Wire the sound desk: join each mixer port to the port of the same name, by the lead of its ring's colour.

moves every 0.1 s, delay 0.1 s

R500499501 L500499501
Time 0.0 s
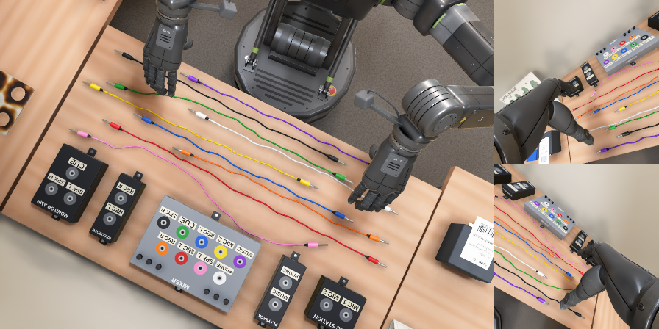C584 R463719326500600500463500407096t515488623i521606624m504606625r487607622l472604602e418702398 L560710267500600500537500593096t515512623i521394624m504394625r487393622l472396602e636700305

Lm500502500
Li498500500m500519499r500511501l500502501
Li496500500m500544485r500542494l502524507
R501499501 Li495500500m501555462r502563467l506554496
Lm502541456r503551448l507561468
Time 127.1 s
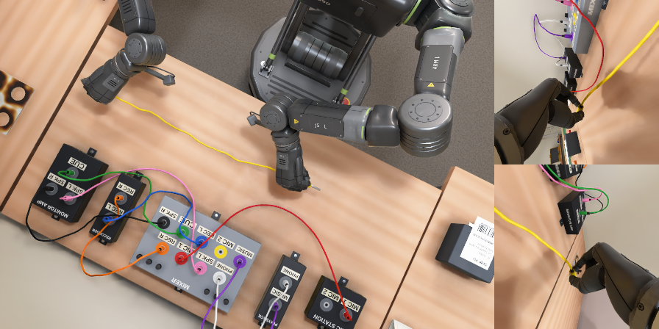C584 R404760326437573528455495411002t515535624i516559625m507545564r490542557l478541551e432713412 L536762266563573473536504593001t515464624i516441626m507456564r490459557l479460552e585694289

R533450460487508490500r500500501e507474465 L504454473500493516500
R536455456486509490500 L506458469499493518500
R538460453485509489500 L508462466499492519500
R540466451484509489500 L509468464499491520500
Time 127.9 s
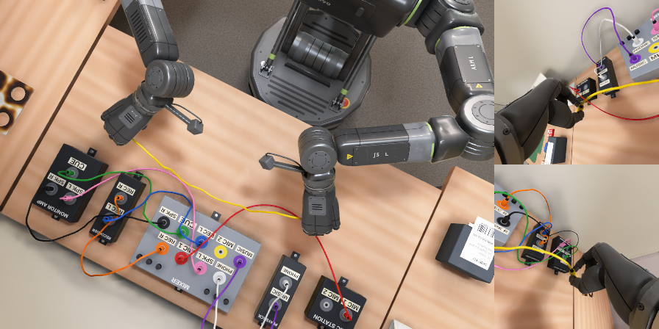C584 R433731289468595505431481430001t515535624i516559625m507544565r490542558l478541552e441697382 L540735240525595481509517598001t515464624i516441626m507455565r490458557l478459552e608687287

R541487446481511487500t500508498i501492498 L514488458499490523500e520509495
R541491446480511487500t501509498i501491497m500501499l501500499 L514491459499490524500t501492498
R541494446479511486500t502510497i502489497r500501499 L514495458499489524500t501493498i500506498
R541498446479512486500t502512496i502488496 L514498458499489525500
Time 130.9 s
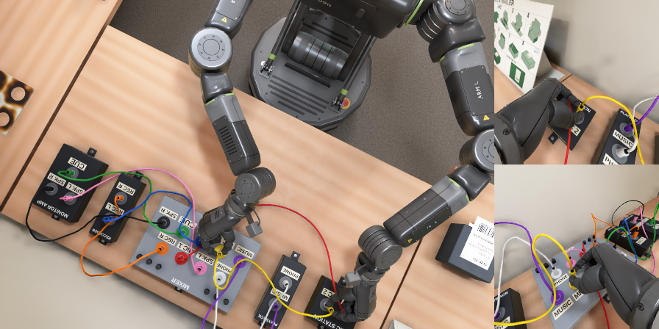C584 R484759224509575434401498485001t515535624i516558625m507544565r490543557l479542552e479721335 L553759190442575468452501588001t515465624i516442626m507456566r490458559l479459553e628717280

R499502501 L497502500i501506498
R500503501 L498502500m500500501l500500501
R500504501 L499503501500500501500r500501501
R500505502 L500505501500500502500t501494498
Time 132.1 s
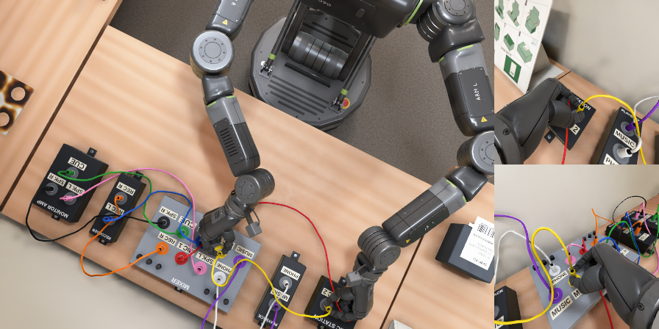C584 R483764223509575434401498485001t515535624i516558625m507544565r490543557l479542552e480724334 L553763189439572468452498588001t515465625i516442626m507456567r490459560l478460555e629721280

R500511502t501513496i502487495m500501499r500500499l500500499 L502511501t501483494i503516494m500500498r500499498l501499498
R499515501t501514495i502485494m500501498 L501515501t502480493i504519492m500500497
R499517500t501517494i503483493 L499518500t502478492i504522491m500500497r499499497l500499498
R500519500t501520492i504480492 L499520500t502475490i503524489m500499498e494507499
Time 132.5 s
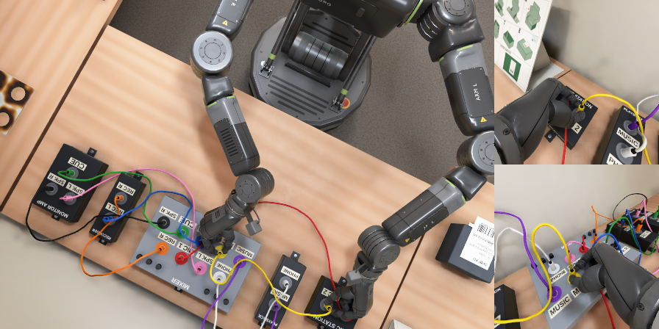C584 R483766223509574433401498485000t516536624i516558625m507545564r490542557l478541552e480726335 L553766189438572468453499588000t516464624i518443626m507456566r490458559l479459553e629722280

R500517499t501522491i504477490 L498521499t501473488i503527487m500499498r500499498l500499498
R500516499t501525489i503475488r499501499 L498518500t502470486i506529485
R500516498t501527488i501472486 Ll500500499
hold
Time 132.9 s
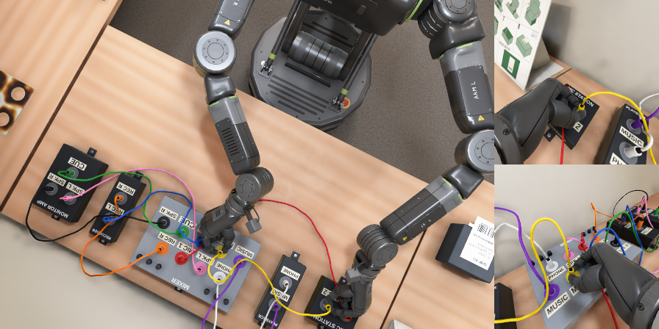C584 R483769224509573432401498485000t518537624i519558625m507545563r490543556l478541551e481728334 L553769190438571467452499588000t517463624i516443625m507455563r490457556l478458551e628724280

Rl500501500 L497516499
hold
hold
R500508497t499523490i503476488m500500501r500500501l500499500 L497510499t499474489i504525488m500500501l500500501
R500504497t497510496i501489495m500499505r500500503l501498502 L497505499t498488495i502511495m500501505r500502504l500500503
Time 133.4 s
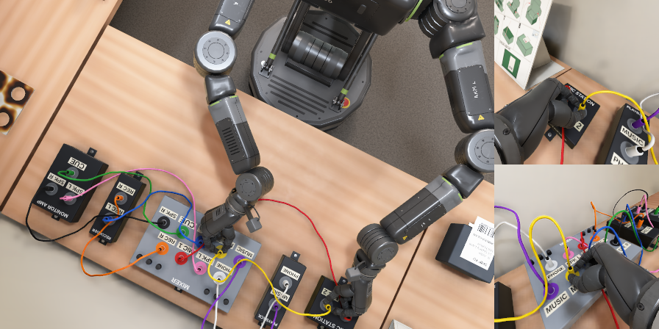C584 R484770224509573432401497485000t519538623i517557625m507545563r489543556l478542551e481728334 L554769190438571467452499588000t519463624i516443625m507455563r490457556l478458551e628724280

R500501497t496494500i499505499m499499509r501496506l501498506 L496501498t496505499i499495499m499501509r500504505l501502506
R500498497t496489501i498510501m499500508r501497508l501498507 L496498499t496510500i498489500m500501506r500502505l501502507
Rt497488501i498511501m500500506 L497497500t496511501i498488501
R500496501i498506501m500500505r500501503 L500494502t498506501i498492501m500500502r500500502l500501503
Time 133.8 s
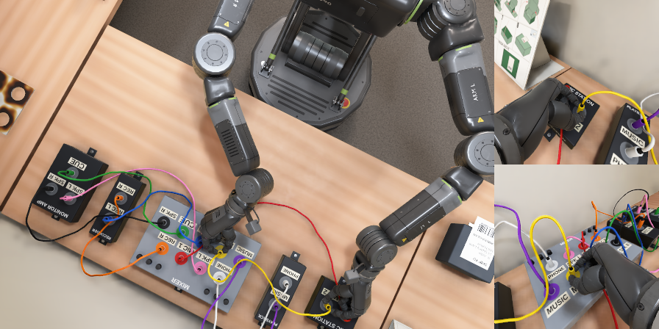C584 R483770223509574433401498485004t517534623i516562624m506544571r490540562l478540556e481728334 L553770189439572468452498588005t516468624i516439624m506456570r490460561l479460556e628724279

R500490506t497489501i499505500r500500502l500500502 L503488504t499504500i498492500m499500503r500500502
R498481510t497490501m500501504 L507481506i499493500r500500502
R497466518t499497500i500501500m500501502 L512468511m500500502r500500502e516484504
R496455528501499500500t501502500m500500499 L517456517499501499500r500500502e524480507
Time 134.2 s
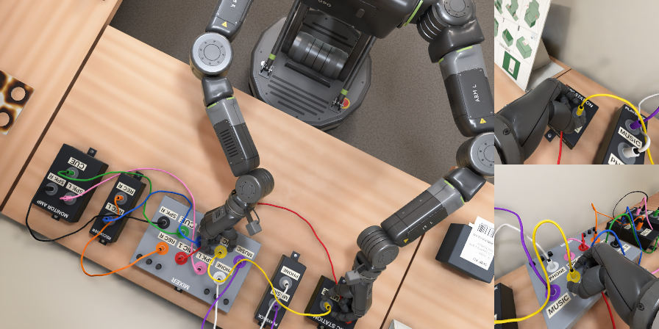C584 R483767224509574434401498485021t514521625i515570625m506544576r490540566l478539560e479725335 L554766190439572468452498588017t515475624i515430625m506457573r490460564l478461559e630722280

R495448539505495503500t501504500 L521448525499505494500i500498500e528474510
R494447546510490507500t501503500 L521447531500511487500i500502500
R492452552515485510500m500500499 L520453537500516481500i500504500
R491459557519481512500 L519460542500519477500
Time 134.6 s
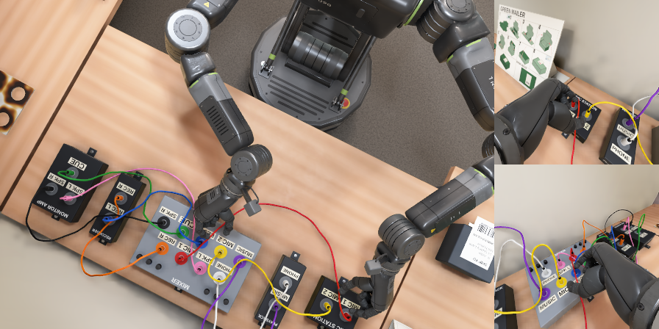C584 R482749237509578438402495479019t515523625i515569625m506544575r490540566l478539560e466713343 L561748198443577471458502591019t515476624i515427625m506457574r490460566l478461559e641712284

R491467561521480513500t500501500 L518467546500520476500i500503500
R492473564520480513500 L517473549500520476500e520482515
R491479566518482512500e475476543 L517479552500519477500e520485515
R491484567517484510500 L517485552500517480500e519490514
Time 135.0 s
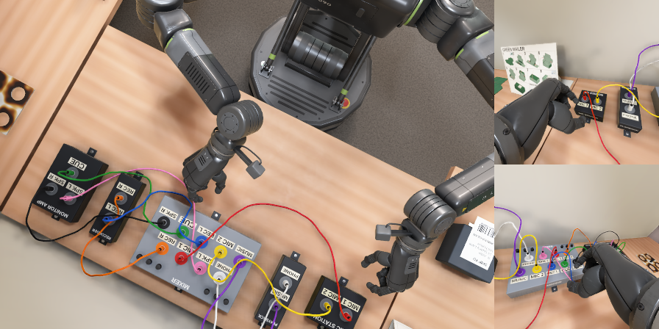C584 R478736261507592462413487453018t515524625i515569625m506544574r490540566l478539560e454701358 L569735216463591483484511598017t514476624i515430625m506457574r490460566l478461559e650705290

R492490561513487508500 L515490547500513484500e516493512
R493496552510490506500 L513495540501509488500
R495498537506494503500 L508498529501505493500
R496499524504497502500 L505499519501503496500
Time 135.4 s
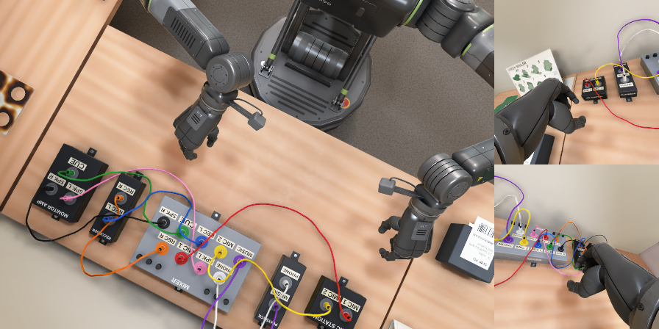C584 R474731285501598478424486436017t515524625i515569625m506544574r490540566l478539560e445696375 L576731234482598488505513599017t515476624i515430625m506457574r490460566l478461559e658702296

R498499511 L502500509
hold
R500499502
hold
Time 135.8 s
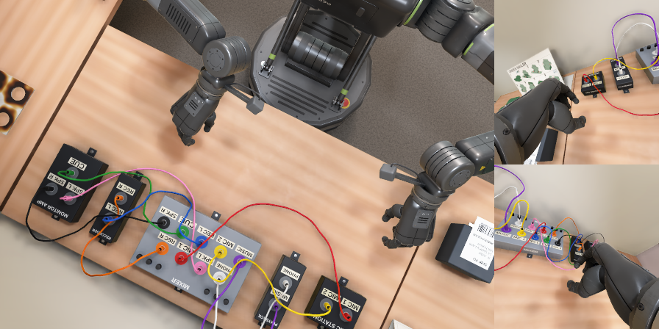C584 R473731291499598482426487434017t515524625i515569625m506544574r490540566l478539560e443695379 L577731239485598490508512599017t515476624i515430625m506457574r490460566l478461559e660702297

hold
hold
hold
hold
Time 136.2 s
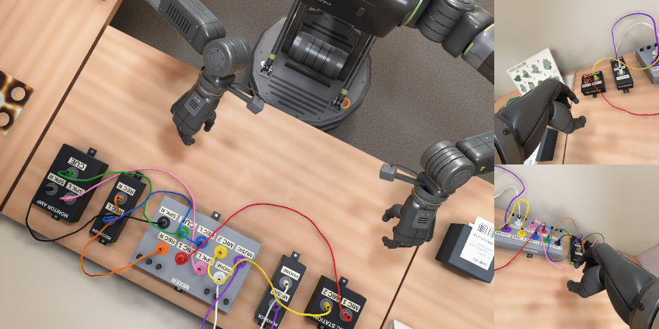C584 R473731291499598482426487434017t515524625i515569625m506544574r490540566l478539560e443695379 L577731239485598490508511599017t515476624i515430625m506457574r490460566l478461559e660702297

hold
R500500501
hold
hold
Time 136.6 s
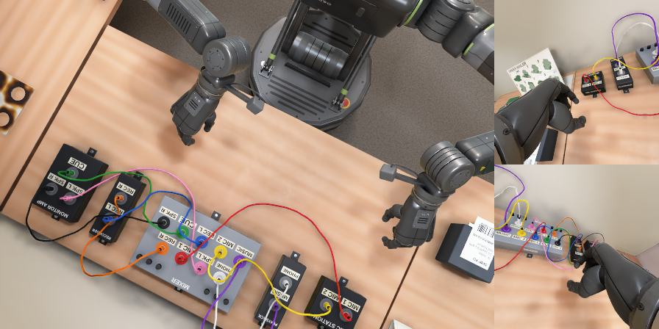C584 R473731291499598482426487434017t515524625i515569625m506544574r490540566l478539560e443695379 L577731239485598490508511599017t515476624i515430625m506457574r490460566l478461559e660702297

done
